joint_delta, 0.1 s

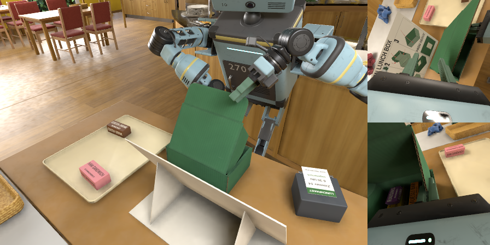R joints 130 9 -124 114 -159 90 127, 568 -27 913, 94 -2 -33, -2 -100 -2, 2. L joints 112 49 -57 106 -97 74 -33, 589 178 1099, 53 -48 -70, -84 -18 -52, 49. Torso joints 376. Base. Camera 1167 446 1419, -65 -53 -54, -61 79 -3

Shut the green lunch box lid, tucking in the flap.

R500502502500506487496498 L516443485474507521444506 B500500500
